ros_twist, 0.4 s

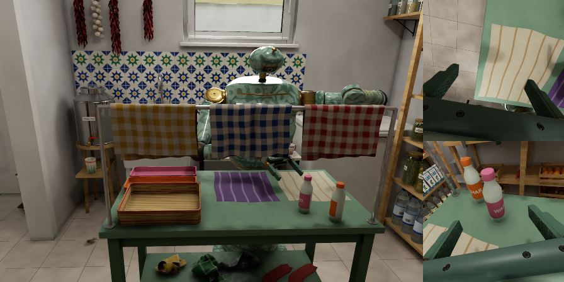R 508 56 116, 81 43 -40, 48 -88 3, 110. L 422 303 214, 0 0 -100, 0 -100 0, 110. Base. Camera 1590 -276 596, -95 1 -30, 1 100 2

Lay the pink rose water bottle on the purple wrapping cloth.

right_twist: {linear: {x: -0.006, y: -0.009, z: -0.015}, angular: {x: 0.03, y: 0.07, z: -0.05}}
right_gripper: {position: 0.110}
left_twist: {linear: {x: 0.000, y: 0.000, z: 0.000}, angular: {x: 0.00, y: 0.00, z: 0.00}}
left_gripper: {position: 0.110}
cmd_vel: {linear: {x: 0.000, y: 0.000}, angular: {z: 0.000}}
